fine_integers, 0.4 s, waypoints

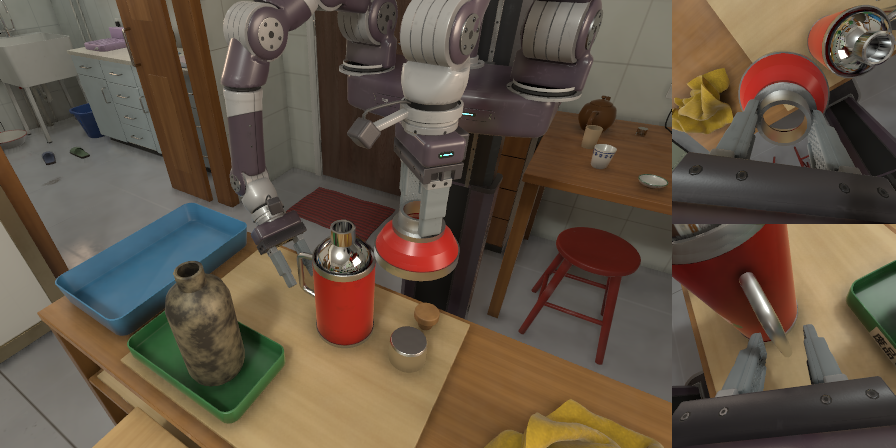R 456 -114 99, 24 71 -67, 95 -32 -1, 42. L 472 119 333, -1 1 -100, -69 -72 0, 53. Base. Camera 902 267 627, -68 -45 -57, -54 84 -2
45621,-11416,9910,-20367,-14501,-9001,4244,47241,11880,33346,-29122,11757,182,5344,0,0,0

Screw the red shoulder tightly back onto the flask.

45832,-11027,9504,-20368,-14515,-9014,4244,50156,9254,33514,-29135,11765,40,4349,-19,19,1
